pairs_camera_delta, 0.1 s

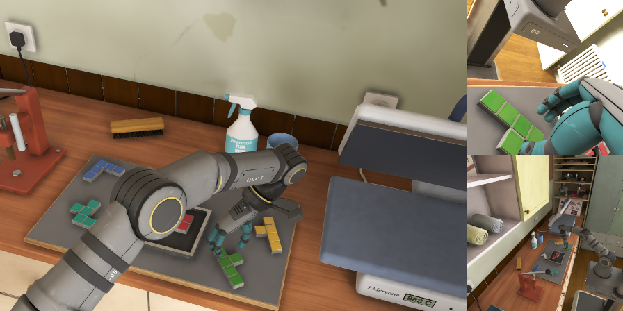R -7 190 938, -8 78 62, -91 19 -36, 37, tips 12 15 104, 18 64 106, 4 64 106. Base. Camera 1656, 8 -78 -62

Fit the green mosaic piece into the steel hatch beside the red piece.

position x=+7 y=+10 z=-1 rotation rx=+0.4 ry=-2.1 rz=-2.2 grip=+1 thumb thumb_x=+0 thumb_y=+0 thumb_z=+0 index index_x=+0 index_y=+0 index_z=+0 middle middle_x=+0 middle_y=+0 middle_z=+0 | base forward=+0 left=+0 turn_left=+0.0
